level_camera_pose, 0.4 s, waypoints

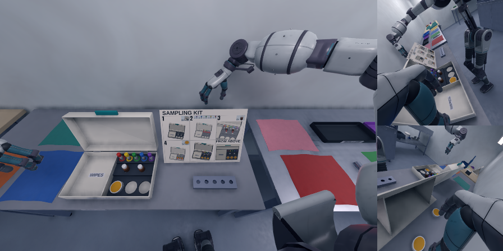R 143 451 578, 3 100 0, -96 3 -29, 78, tips 21 9 153, 30 107 155, 6 107 155. L -577 418 168, 0 100 0, -98 0 -18, 58, tips 21 -19 154, 30 -97 155, 6 -97 155. Base. Head -14 50. Camera 672, 0 77 64, 100 0 0
R536613394503600500404503471078t500500500i500500500m500500500 L356604292500600500402500482058t500500500i500500500m500500500 B500500500 E500500

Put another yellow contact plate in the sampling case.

R536653395503600500405503470078
